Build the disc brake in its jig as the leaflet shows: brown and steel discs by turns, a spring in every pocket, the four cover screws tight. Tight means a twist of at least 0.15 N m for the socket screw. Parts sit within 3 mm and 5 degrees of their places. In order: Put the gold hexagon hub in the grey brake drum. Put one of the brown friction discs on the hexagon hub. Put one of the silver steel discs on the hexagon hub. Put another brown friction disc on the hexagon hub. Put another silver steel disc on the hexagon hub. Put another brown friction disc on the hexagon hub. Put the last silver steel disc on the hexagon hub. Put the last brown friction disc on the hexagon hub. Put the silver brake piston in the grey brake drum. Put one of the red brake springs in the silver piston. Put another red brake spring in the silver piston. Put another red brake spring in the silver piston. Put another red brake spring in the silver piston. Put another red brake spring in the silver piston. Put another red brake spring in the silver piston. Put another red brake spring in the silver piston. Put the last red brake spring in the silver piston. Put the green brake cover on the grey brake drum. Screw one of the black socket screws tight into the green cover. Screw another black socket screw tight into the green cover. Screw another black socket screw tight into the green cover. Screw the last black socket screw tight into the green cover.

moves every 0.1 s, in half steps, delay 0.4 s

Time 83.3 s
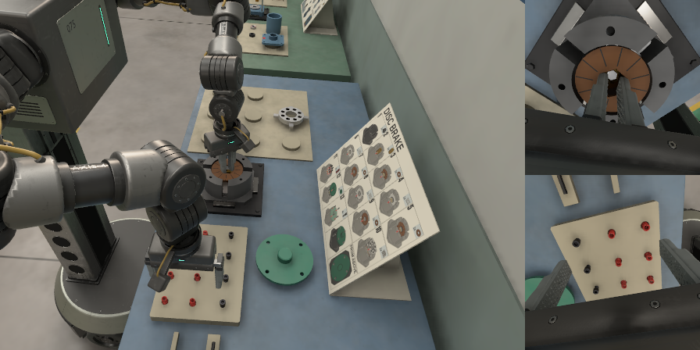C544 R475666344500600500400500505110e429573313 L489677436500600500412500453013e487583492

Le496490495
hold
L500498500
hold
hold
hold
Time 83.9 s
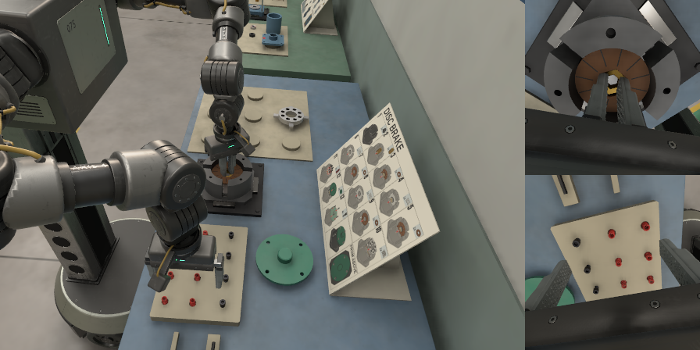C544 R475666344500600500400500505110e429573313 L489679436500600500412500453012e487584491

L500472500
L502446504
L511438516
L521456539
L538474565500502500500
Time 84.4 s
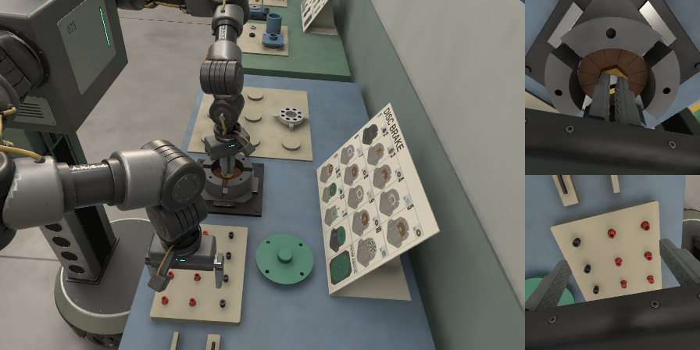C544 R475666344500600500400500505110e429573313 L489679436500600500412500453008e486583491

L554490590502504501500
L563500602
L563502602500504500500
L562500603e511488587
L562498603500504500500
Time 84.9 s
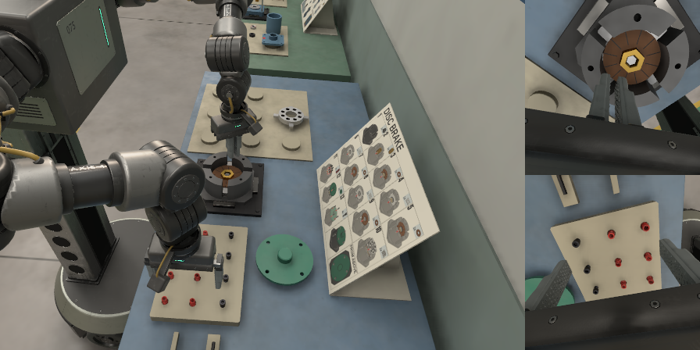C544 R475666344500600500400500505110e429573313 L494668445500600500411500454008e488575499

L562498603
L560502602500504500500
L563500602
L563500602501504498500
L561498601e493492555
